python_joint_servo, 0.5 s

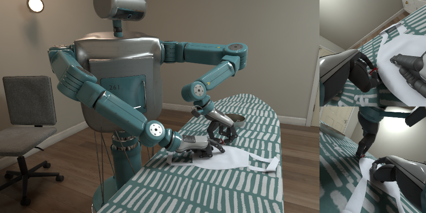R joints 96 -9 -128 59 -132 -14 -117, 528 208 -20, -6 47 -88, 37 83 42, 0, tips 33 78 95, 29 110 122, 6 40 64. L joints 101 48 -112 118 54 -100 145, 481 299 2, 0 0 -100, -35 -94 0, 4, tips 18 -33 105, 19 -60 108, 7 -45 63. Torso joints 184. Camera 1093 -120 378, -91 28 -30, 30 95 -4
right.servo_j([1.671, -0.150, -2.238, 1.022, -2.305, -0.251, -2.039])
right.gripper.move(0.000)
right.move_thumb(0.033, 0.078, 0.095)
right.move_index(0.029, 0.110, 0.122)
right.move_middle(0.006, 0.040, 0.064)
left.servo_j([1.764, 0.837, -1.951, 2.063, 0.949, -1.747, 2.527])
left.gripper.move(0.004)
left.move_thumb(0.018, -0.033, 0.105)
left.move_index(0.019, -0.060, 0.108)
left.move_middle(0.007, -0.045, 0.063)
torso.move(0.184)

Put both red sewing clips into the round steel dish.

right.servo_j([1.669, -0.160, -2.254, 1.012, -2.306, -0.249, -2.029])
right.move_thumb(0.033, 0.077, 0.096)
right.move_index(0.027, 0.105, 0.123)
right.move_middle(0.005, 0.040, 0.064)
left.servo_j([1.778, 0.880, -1.980, 2.113, 0.937, -1.741, 2.540])
left.gripper.move(0.000)
left.move_thumb(0.019, -0.040, 0.103)
left.move_index(0.020, -0.051, 0.102)
left.move_middle(0.007, -0.044, 0.063)
